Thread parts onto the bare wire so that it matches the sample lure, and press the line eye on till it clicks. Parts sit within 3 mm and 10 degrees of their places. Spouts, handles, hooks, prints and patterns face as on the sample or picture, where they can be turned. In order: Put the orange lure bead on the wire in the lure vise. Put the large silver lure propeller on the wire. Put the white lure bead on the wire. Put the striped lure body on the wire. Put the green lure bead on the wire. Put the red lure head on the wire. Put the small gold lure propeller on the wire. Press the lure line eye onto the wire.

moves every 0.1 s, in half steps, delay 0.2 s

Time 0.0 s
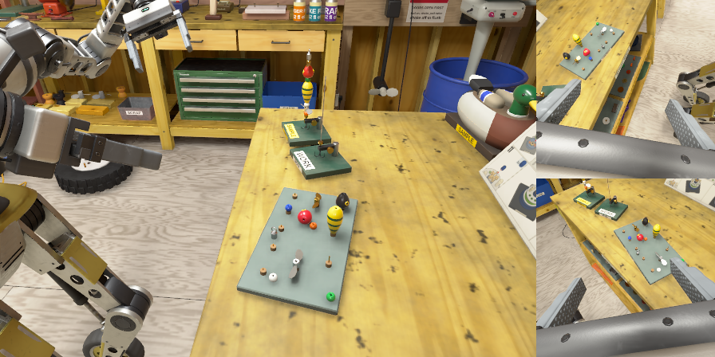C534 R459558350558558558577484439110e411579272 L445558451532563429407534488110e378573507

hold
B502500494
B507500480
L502500498 B514500462
B519499447
B521499441
R500500498 L500500498 B520499443
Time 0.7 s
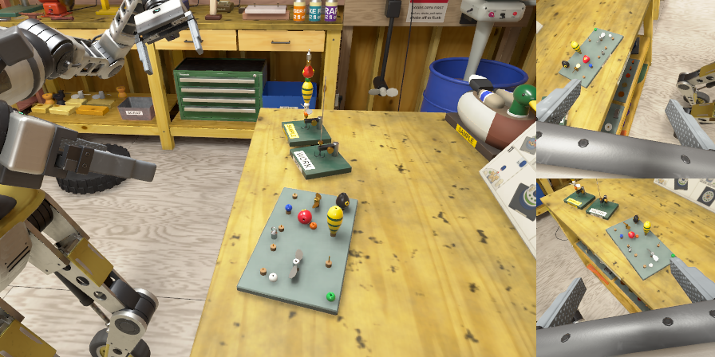C534 R460558340563558551571484431110e405579267 L457558442525563426406534497110e396573505

R498500498 B517499453
B511499468
hold
R499498504 L497500505
hold
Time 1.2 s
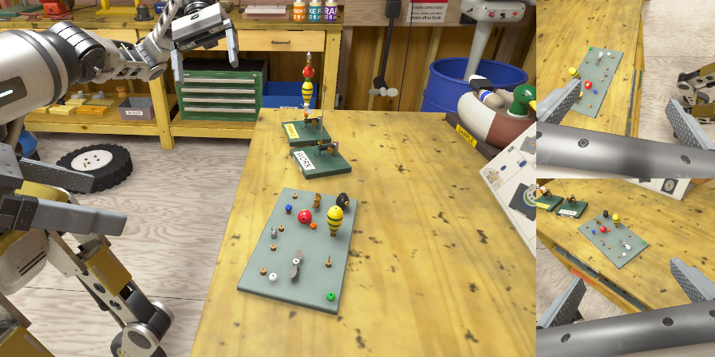C534 R460558324570558542560484422110e394579261 L472558426513563424406533511110e421572497

hold
hold
hold
hold
L502500500
L506500499500498498500
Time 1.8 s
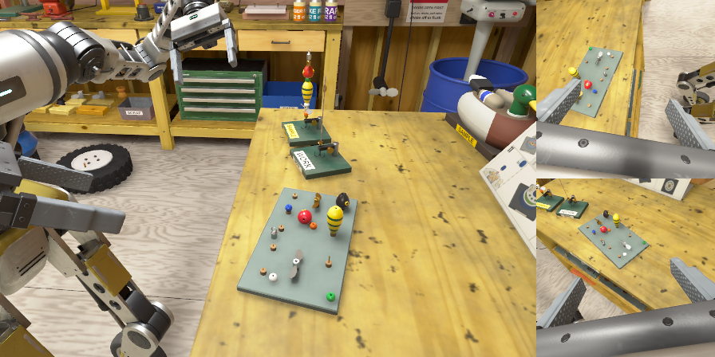C534 R460558325570558542560484422110e395579262 L472558427514563424406534511110e420573498

L514502500499498494500
L522502499499496490500
L532502497498494488500
L542502498498492484500
L553504500499490480500
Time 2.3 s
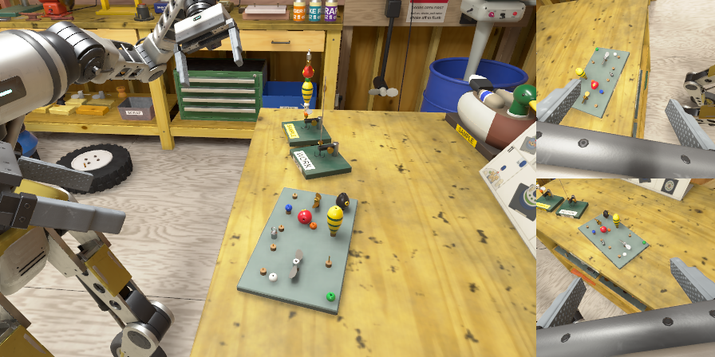C534 R460558325570558542560484422110e395579262 L476558427520561424408540508110e420573498

L559504501500488476500e507512495
L567502504502488471500e509514495
L574502505501488465500e507512493
L578502509505486463500e505510495
L582500510508486458500e511514492
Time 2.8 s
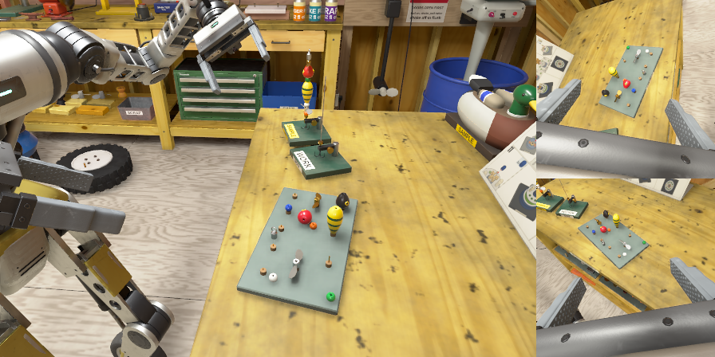C534 R460558325570558542560484422110e395579262 L493559427542554427421561499110e422575496

L585498514511486454500
L585496516515486449500
L581494516520486446500e509514493
L579488513524488442500e513516490
L574484509529488439500e514518488
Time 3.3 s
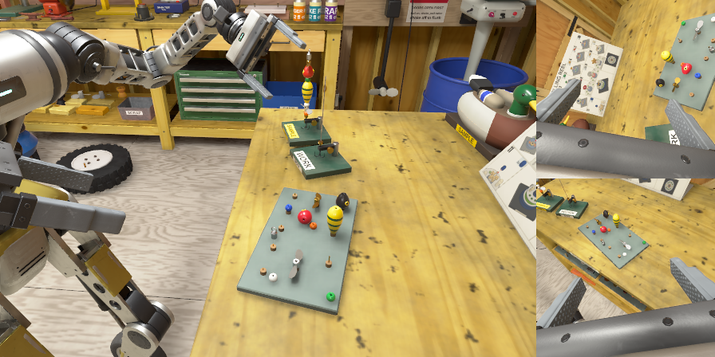C534 R460558325570558542560484422110e395579262 L516559431570537439454589501110e425578495

L565480504535490436500
L554476496538494432500
L542472486542496429500
L528470474548498428500
L514468459550500426500
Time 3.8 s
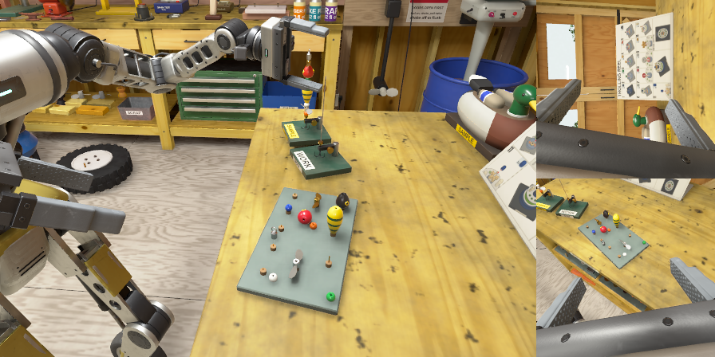C534 R460558325570558542560484422110e395579262 L532553430588505452512594531110e429581492

L502466447551504424500
L489460437551506420500
L477452427551506418500
L466448420548506416500
L455450414548508414500e543504475
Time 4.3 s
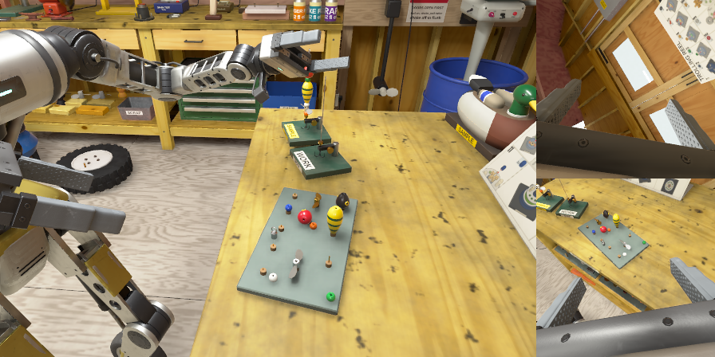C534 R460558325570558542560484422110e395579262 L532543415575468442566539564110e436585487

L448460407548510414500e545502473
L439476400550512416500e547496473
L434496398552512415500e547492473
L435516400554512415500e547488473
L436534406554516417500e545484473
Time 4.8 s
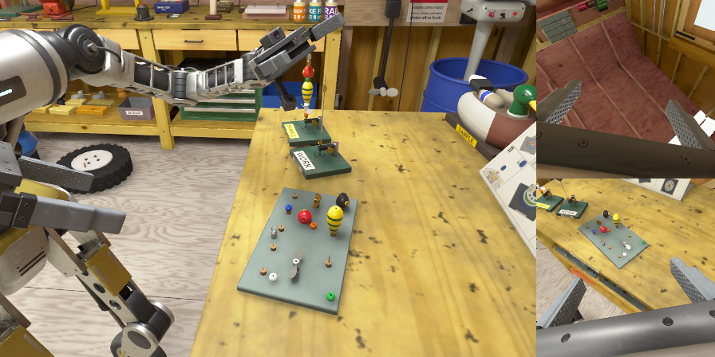C534 R460558325570558542560484422110e395579262 L517534389534455417568451555110e448585480

L441552416555516419500e545480473
L451566426555518421500e543478473
L463576439556518425500e541474476
L477584453556518429500e539470476
L489588467557518433500e535468479
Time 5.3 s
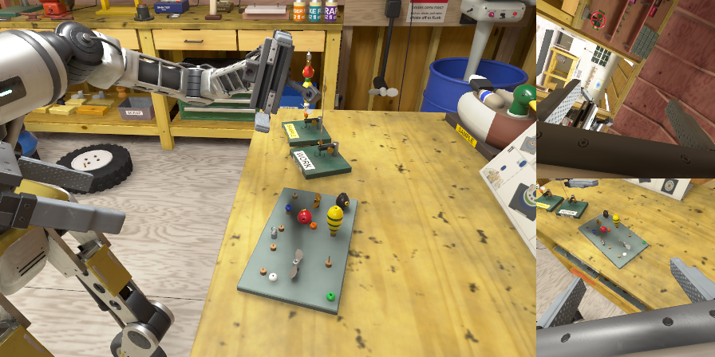C534 R460558325570558542560484422110e395579262 L503549367497492400513401507110e460580472

L504588483557516435500e532466481
L514584498556516439500e529468479
L526576510555514445500
L533566521553512450500
L541554530552510454500
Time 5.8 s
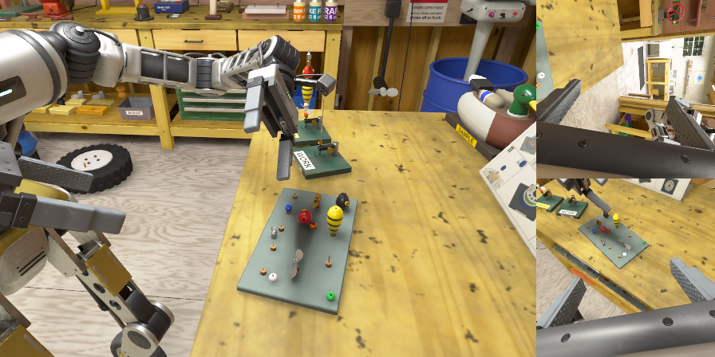C534 R460558325570558542560484422110e395579262 L504572364493547412454420460110e468572466

L544544536549508460500
L546534540545506465500
L544524540542504468500
L542514540538504472500
L538508539535502477500
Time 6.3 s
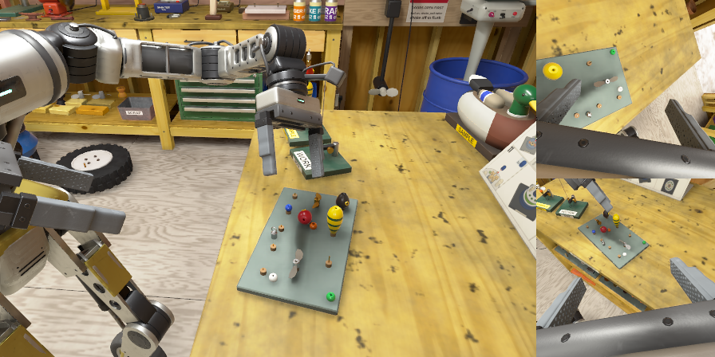C534 R460558325570558542560484422110e395579262 L516583373512580441429466439110e473564463

L531504534529500479500
L527502530524500482500
L522498525518500487500
L517498518513500492500
L510498511507500495500
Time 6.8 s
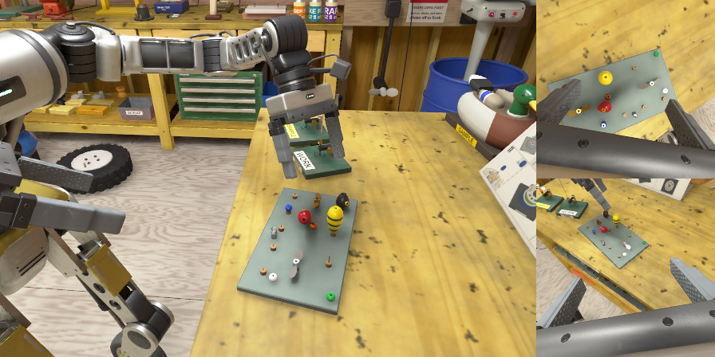C534 R460558325570558542560484422110e395579262 L524584382527589463424496435110e475559461

L505500505504500497500
hold
hold
L500502500500500500460
L498520500500500500460
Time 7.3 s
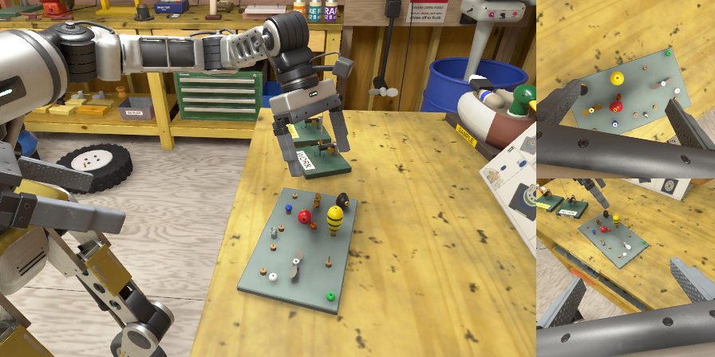C534 R460558325570558542560484422110e395579262 L526584384529590467424500435110e475558461

L496542503500500500460e494506511
L495568505500500500460e488518516
L495580507500500500466
L495570505
L497548505
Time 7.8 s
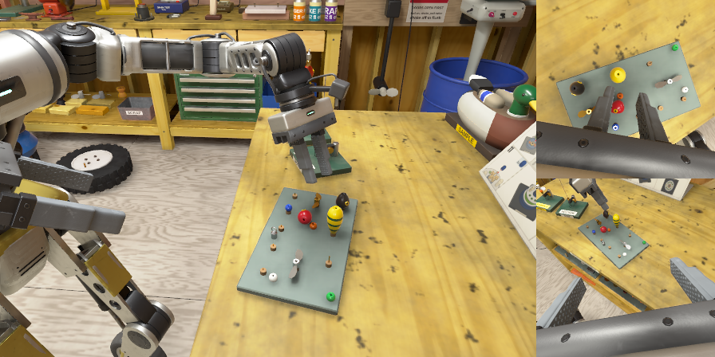C534 R460558325570558542560484422110e395579262 L525597385529590467424500435022e473562464

L498526502
hold
hold
hold
L502518498
L501540496
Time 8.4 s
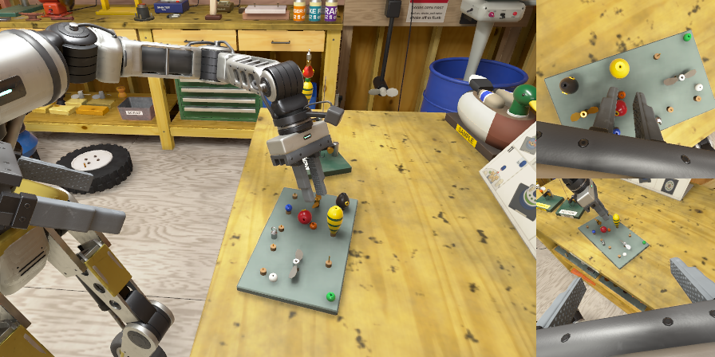C534 R460558325570558542560484422110e395579262 L524604385529590467424500435022e472565465

L503562495
L505570495
L503562495
L500542498500500500500
L500520500
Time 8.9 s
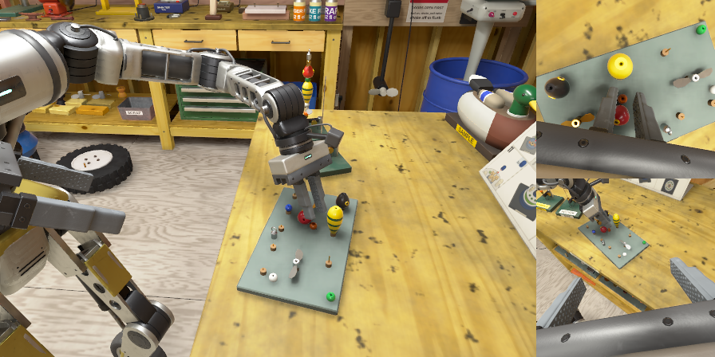C534 R460558325570558542560484422110e395579262 L525617384528590467424500435022e471571463

hold
hold
hold
L500500500500500500487
hold
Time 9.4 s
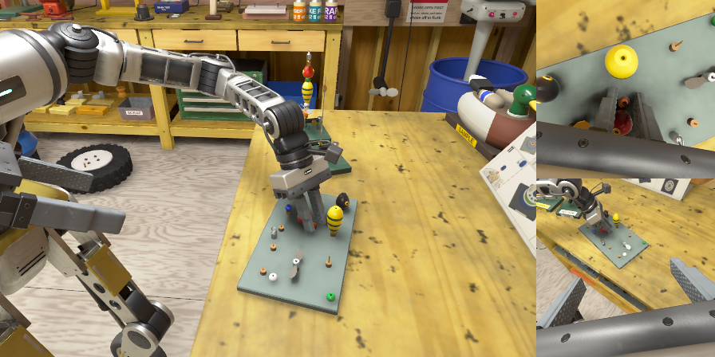C534 R460558325570558542560484422110e395579262 L525621384528590467424500435022e470572463

hold
hold
L500488500
L500466500
L501440510500496500500
L502420528500488500500
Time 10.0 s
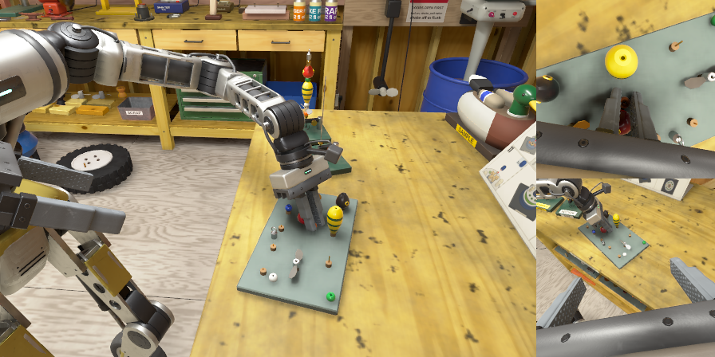C534 R460558325570558542560484422110e395579262 L525619384528590467424500435013e471570463

L504416552500480500500
L509422573500470500500
L511428585500464502500
L509430590500464502500
L509430592500464500500
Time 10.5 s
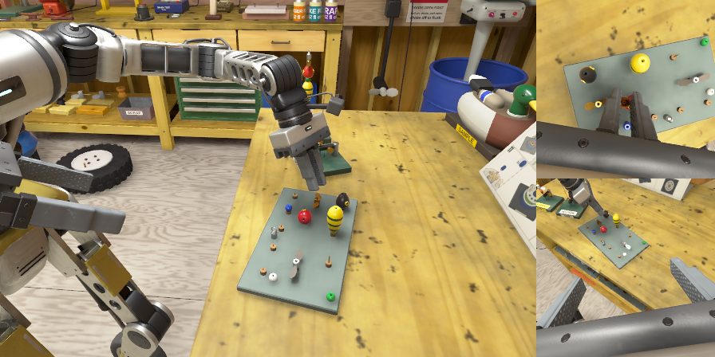C534 R460558325570558542560484422110e395579262 L527599397534590472437500422013e468562472

L509430592500464500500
L509430590500464500500
L509430592502464500500
L509430592502464500500
L507430590500464500500
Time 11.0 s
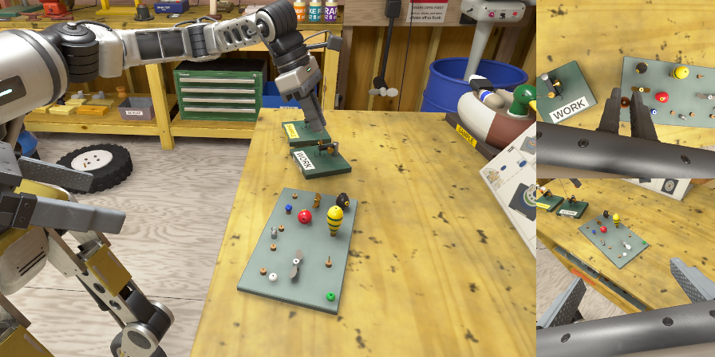C534 R460558325570558542560484422110e395579262 L529580422541590485467500406013e461554482

L507432590500464500500
L507434590502464500500
L507456574502470500500
L505494546500480500500
L504516524500490500500
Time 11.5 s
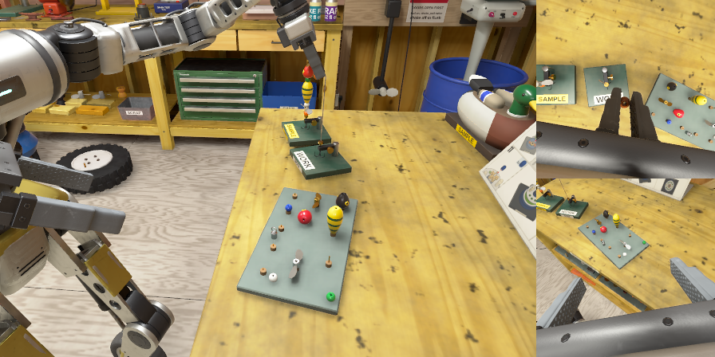C534 R460558325570558542560484422110e395579262 L531561446544590500500500400013e458548485

hold
hold
hold
hold
L514506500
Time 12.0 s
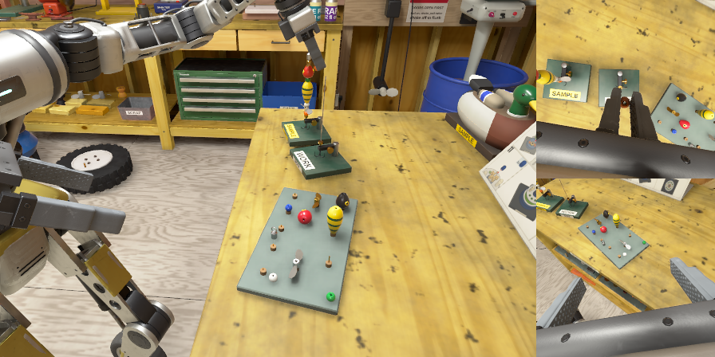C534 R460558325570558542560484422110e395579262 L531563451544590503507500400013e456549486

L528510500
L526514500
L514514500
L506516499
L502520500
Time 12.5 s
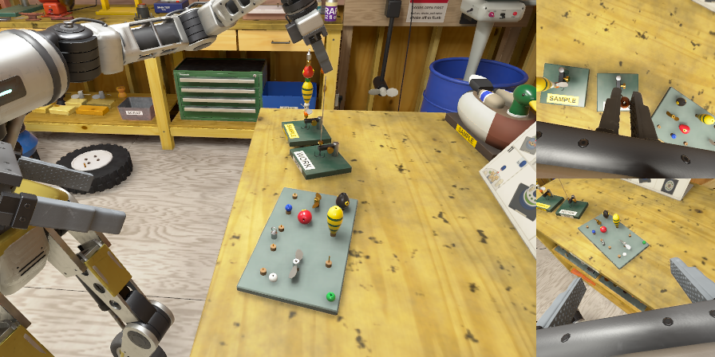C534 R460558325570558542560484422110e395579262 L536565451543590503506500400013e459550484

L500540500
L500560500
L500576500
L500586500
L500590500
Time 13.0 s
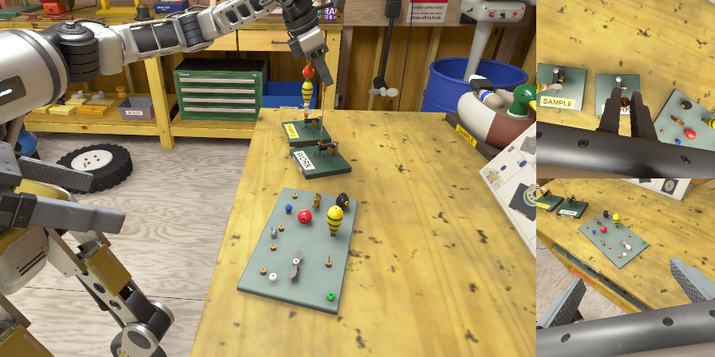C534 R460558325570558542560484422110e395579262 L536576451544590503506500400013e455552487

L500588500e487504510
L498586500
L498580500
L500564500
L500540500
